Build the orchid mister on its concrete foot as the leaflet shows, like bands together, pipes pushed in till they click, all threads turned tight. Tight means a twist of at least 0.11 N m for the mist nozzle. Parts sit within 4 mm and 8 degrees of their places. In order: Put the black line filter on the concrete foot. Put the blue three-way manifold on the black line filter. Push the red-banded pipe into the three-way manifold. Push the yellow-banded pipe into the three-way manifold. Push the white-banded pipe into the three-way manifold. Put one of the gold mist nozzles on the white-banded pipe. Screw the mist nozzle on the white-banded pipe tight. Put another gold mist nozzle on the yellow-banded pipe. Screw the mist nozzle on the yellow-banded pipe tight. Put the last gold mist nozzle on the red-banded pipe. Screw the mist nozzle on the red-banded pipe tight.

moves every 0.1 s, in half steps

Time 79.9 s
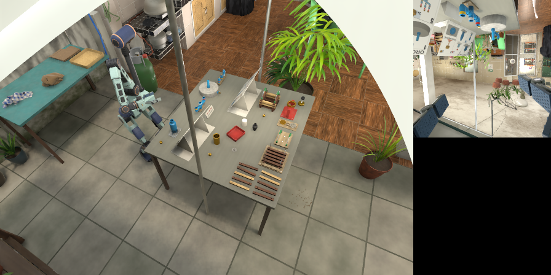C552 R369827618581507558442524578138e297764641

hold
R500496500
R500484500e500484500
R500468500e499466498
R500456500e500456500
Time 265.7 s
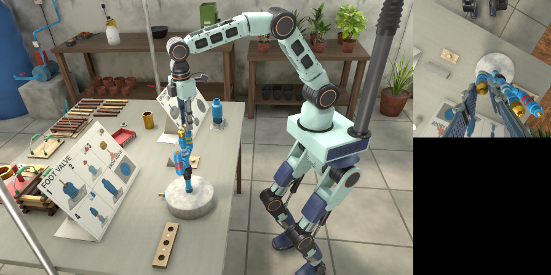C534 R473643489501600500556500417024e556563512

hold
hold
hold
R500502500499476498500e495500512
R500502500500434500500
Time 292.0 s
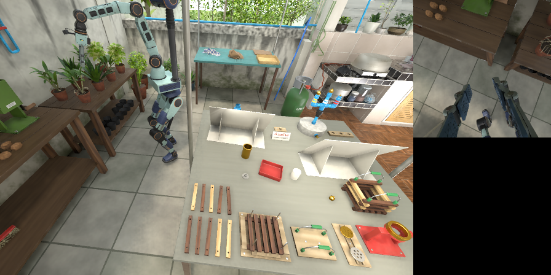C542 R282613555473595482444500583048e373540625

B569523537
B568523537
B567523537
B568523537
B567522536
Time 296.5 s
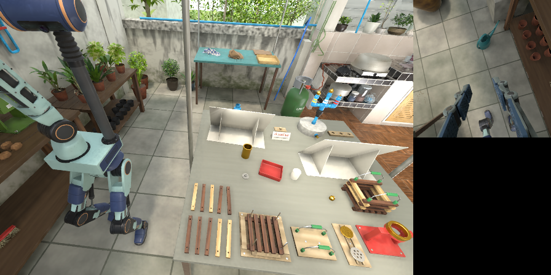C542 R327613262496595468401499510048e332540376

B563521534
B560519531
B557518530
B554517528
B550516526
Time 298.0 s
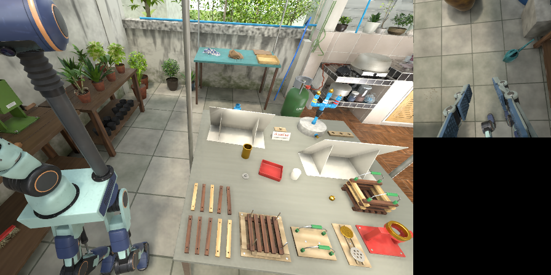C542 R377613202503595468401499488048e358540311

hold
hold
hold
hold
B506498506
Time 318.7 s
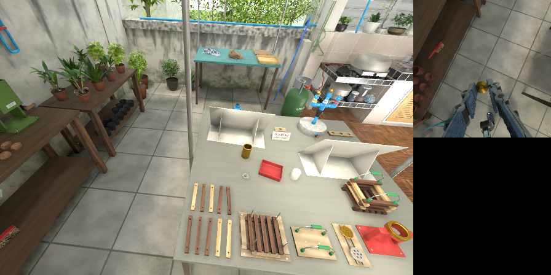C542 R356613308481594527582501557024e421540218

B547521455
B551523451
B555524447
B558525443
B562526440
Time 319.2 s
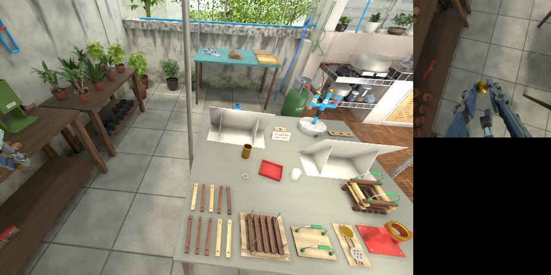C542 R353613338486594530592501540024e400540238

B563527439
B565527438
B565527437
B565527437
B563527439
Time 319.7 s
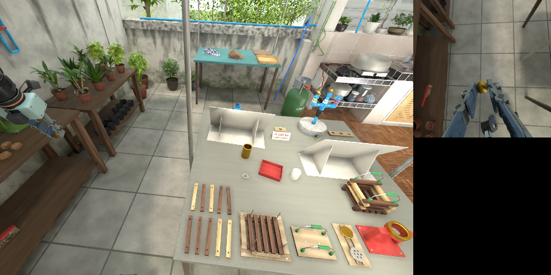C542 R359613376494595532599501517024e381540267

B561526440
B558525443
B556524446
B552523450
B547521454
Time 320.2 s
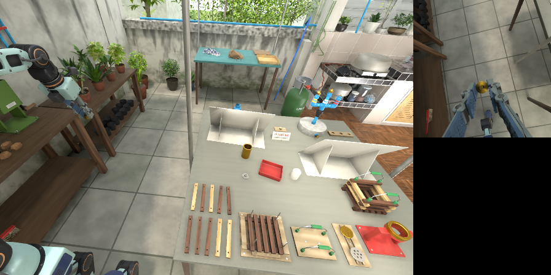C542 R371613408501595533600501495024e369540297

B542519459
B536516464
B530514470
B523511477
B517508484
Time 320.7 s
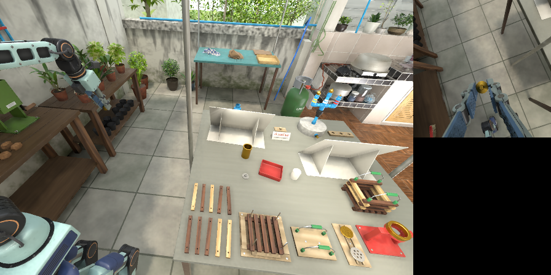C542 R382613425505595532598501483024e366540316

B510505490
B504502496
B502501499
B505502499
B510503498
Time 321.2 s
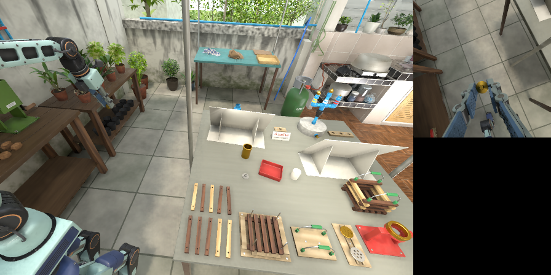C542 R384613428506594532598501481024e365540319

B514505497
B518506496
B522508495
B526509494
B529510493
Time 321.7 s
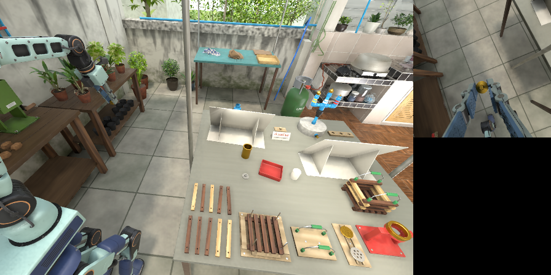C542 R385613439506594532598501479024e364540330

B532511492
B535512492
B539513491
B542514490
B545515490
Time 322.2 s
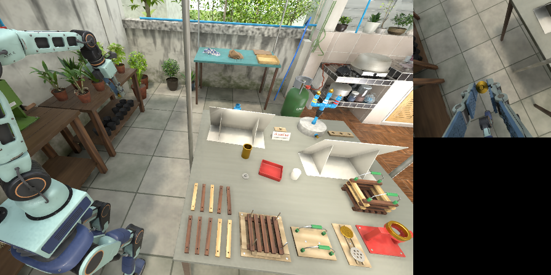C542 R386613456507594532597501476024e363540351

B548516489
B550517488
B553518488
B555518488
B558519487
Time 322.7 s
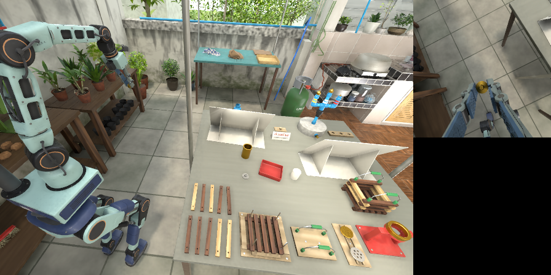C542 R391613487509594532596501471024e362540380

B561520486
B563521485
B564521485
B565522485
B566522485
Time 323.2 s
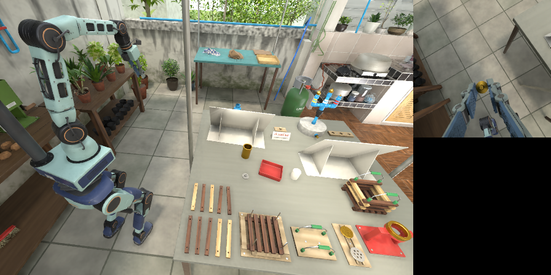C542 R398613521511594531594501466024e363540416

B568523485
B569523484
B571523484
B571523484
B570523484
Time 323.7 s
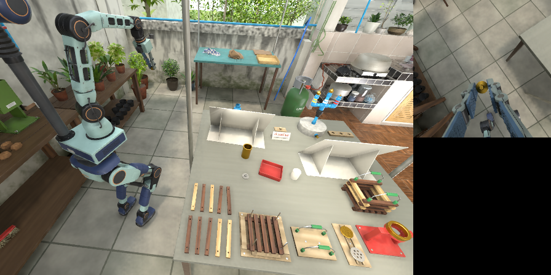C542 R407613559513595530592500460024e366540456

B571523483
B570523484
B570524484
B571524484
B570523484
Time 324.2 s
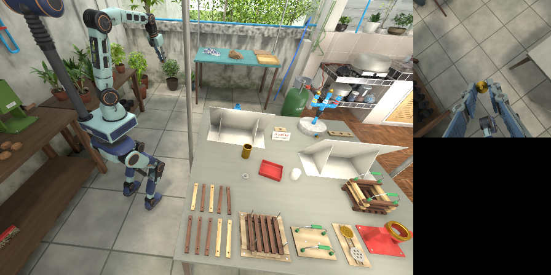C542 R418613592514594530589501455024e372540496

B568522484
B567522485
B565522485
B565522485
B563521486
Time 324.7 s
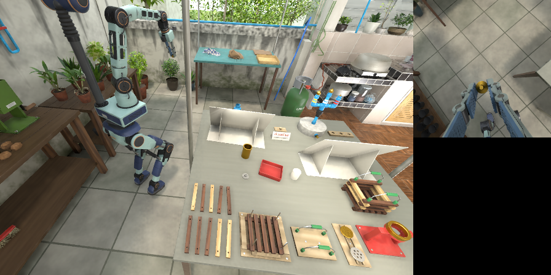C542 R431613627516594529587501450024e380540534

B560520486
B558519486
B556518487
B553518488
B551517489
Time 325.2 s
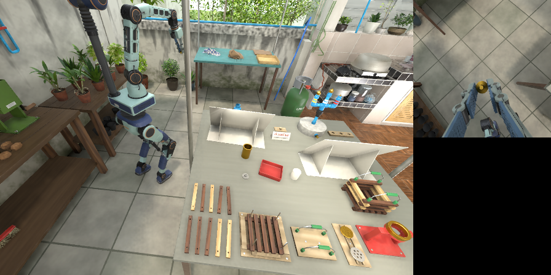C542 R446613659518595528584501445024e388540565

B547516489
B545515490
B542514490
B538513491
B535512492
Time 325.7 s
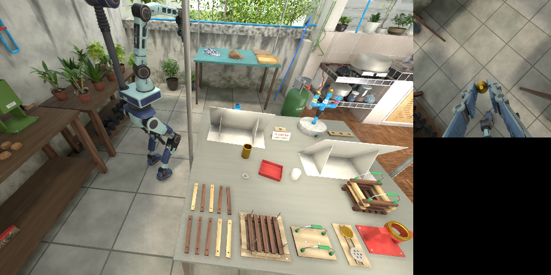C542 R457613679519595527582500442024e396540589

B532511493
B528510494
B525509494
B521507495
B517505496
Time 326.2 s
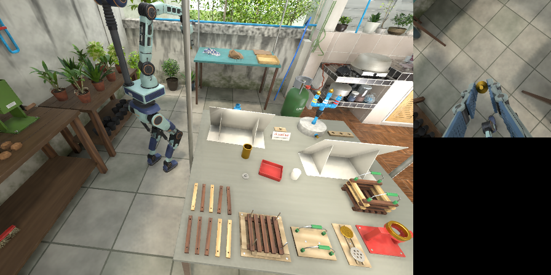C542 R465613694519595526580500440024e401540604

B513504497
B510504498
B506502499
hold
hold
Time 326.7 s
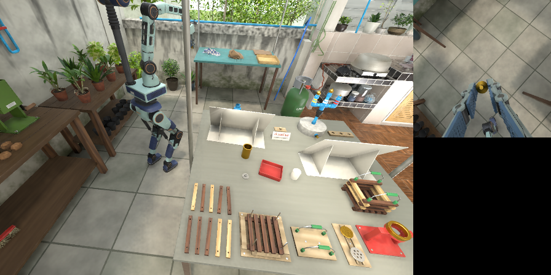C542 R467613698520595526580500439024e402540609

hold
hold
hold
hold
B501500499
B505502496
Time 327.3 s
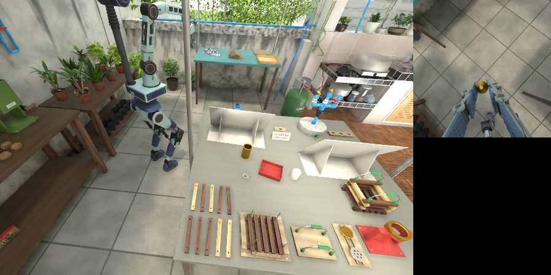C542 R467613698520594526579500439024e402540608

B510504491
B515506487
B519507483
B523509479
B528511475
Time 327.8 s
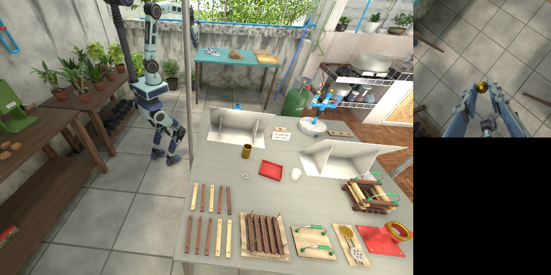C542 R477613703521594525575501434024e406540616

B533512470
B537513467
B541515464
B545517460
B549517457
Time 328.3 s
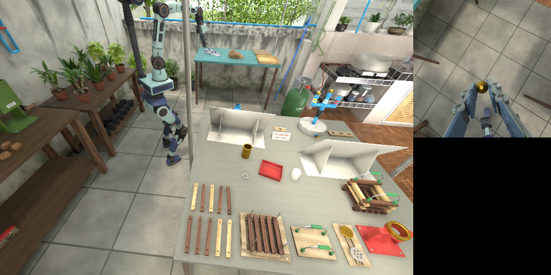C542 R500613711525594522566500425024e417540634

B552518454
B554519452
B557520449
B560521447
B563521445
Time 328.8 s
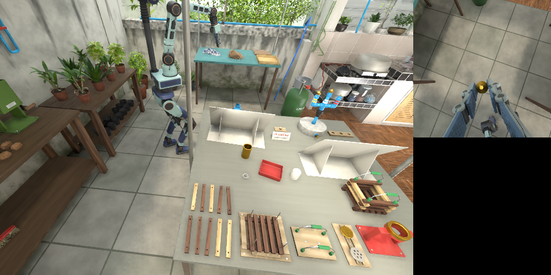C542 R534613718528594517550501413024e437540658

B564521443
B567522441
B567523441
B568523439
B569523438
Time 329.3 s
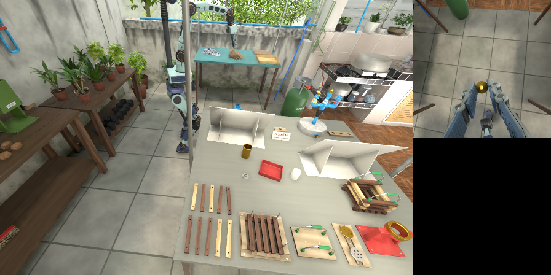C542 R574613716531594510528500404024e465540679

B570524438
B570524439
B569523439
B568523440
B567523441
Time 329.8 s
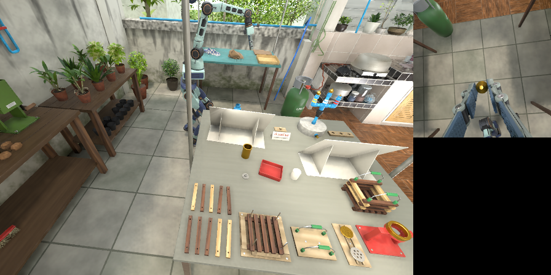C542 R609613706533595503508501400024e499540695

B567523441
B565522442
B562521445
B560520447
B557520449
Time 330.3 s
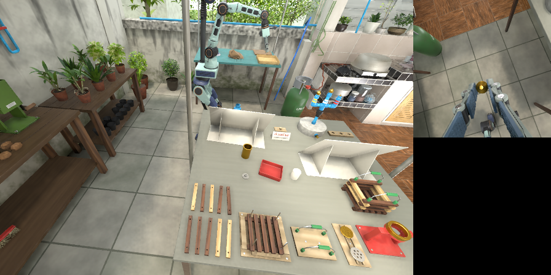C542 R643613689532594496486501401024e533540702

B554519452
B551518455
B547517458
B544516461
B539514465
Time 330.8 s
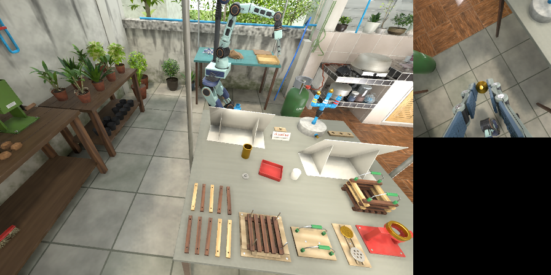C542 R668613669531595490468501405024e560540702

B535513468
B531512472
B527510476
B523508480
B518507484
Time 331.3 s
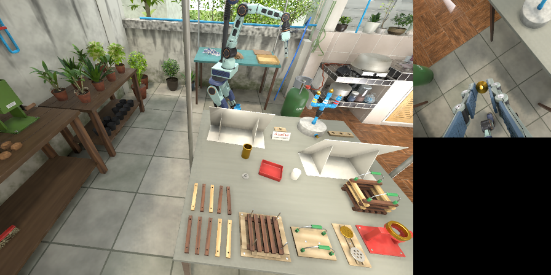C542 R679613658530595487460500408024e576540700

B513505489
B508503493
hold
hold
hold
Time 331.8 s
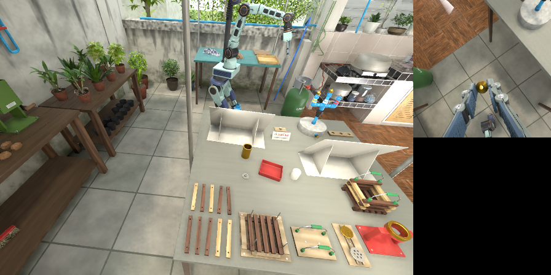C542 R682613655530595487458500409024e580540699

hold
hold
B501501499
B505502495
B512505490
B519509484
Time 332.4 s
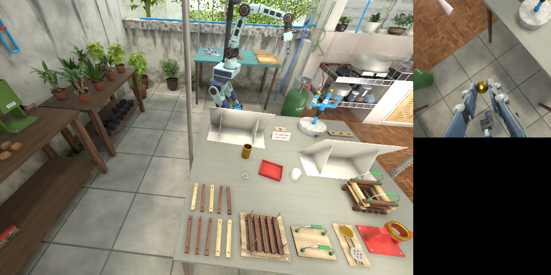C542 R682613654530594486457500410024e582540699

B526512479
B532514474
B537516469
B542519464
B548521460
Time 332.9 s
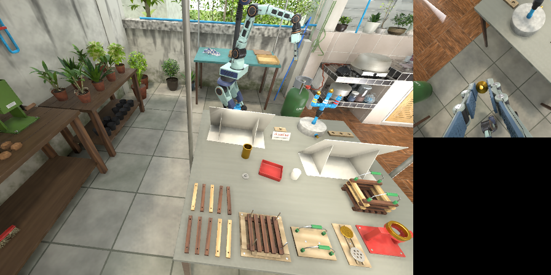C542 R694613641528594483448501414024e601540695

B552522456
B556523453
B559525450
B562526448
B563526447
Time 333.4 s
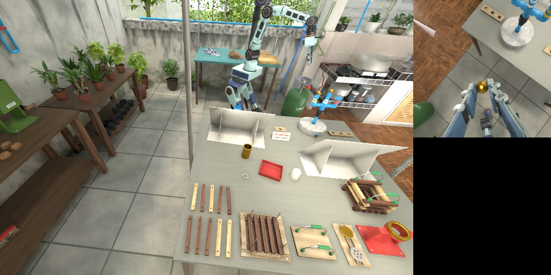C542 R714613612524595478432501426024e630540685

B565527446
B566527445
B566527445
B564526447
B563526447
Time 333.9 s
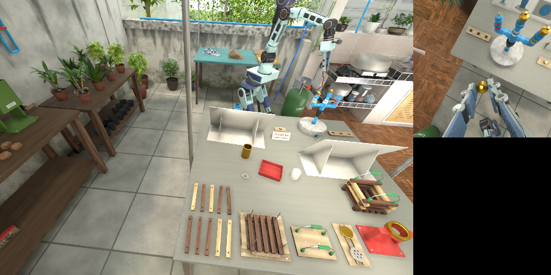C542 R728613578519594474419501442024e661540666

B560525449
B557524452
B554523455
B550522458
B545520462
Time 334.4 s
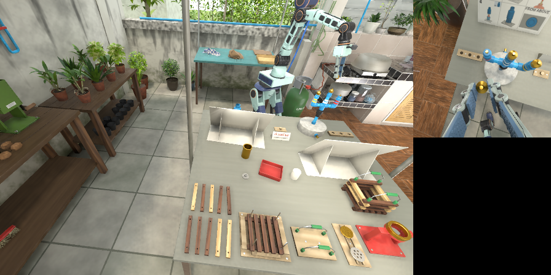C542 R734613546514595471409501458024e684540645

B540517467
B534514472
B528512476
B521510481
B514507487
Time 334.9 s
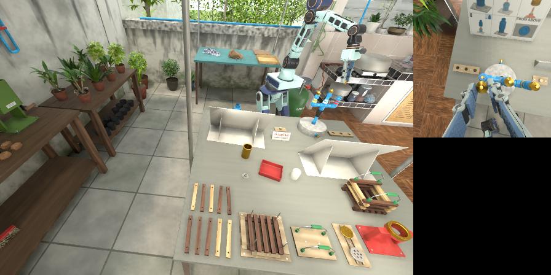C542 R735613527511595469405501467024e696540631

B508504493
hold
hold
hold
hold
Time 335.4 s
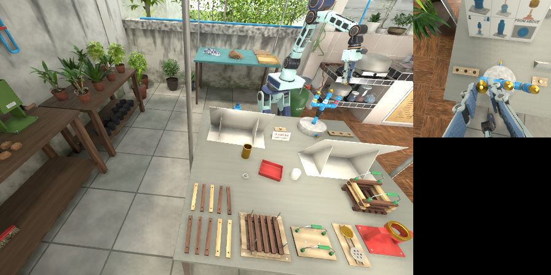C542 R734613526511594469405500469024e697540630

hold
R509510492498500498500
R515522485496500499500
R514530487494500499500
R505532495
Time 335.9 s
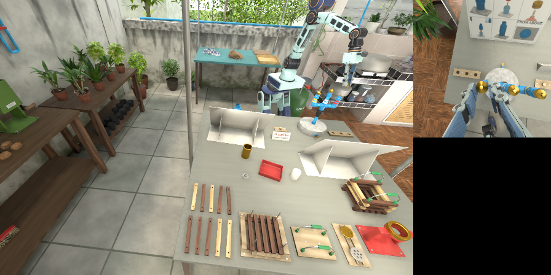C542 R737617523511594467405500469024e697540628

R498528502496500499500
R498522502
R500512500498500500500
hold
hold
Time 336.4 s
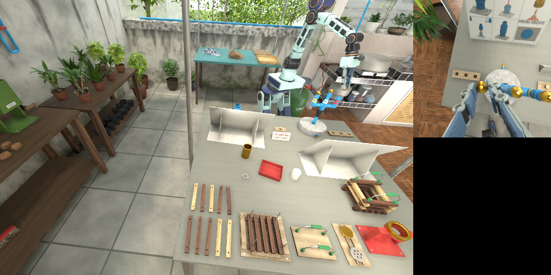C542 R737622523512593464405500469024e697540629

hold
R500516500500500500490
R500534498
R500538498
R500532500
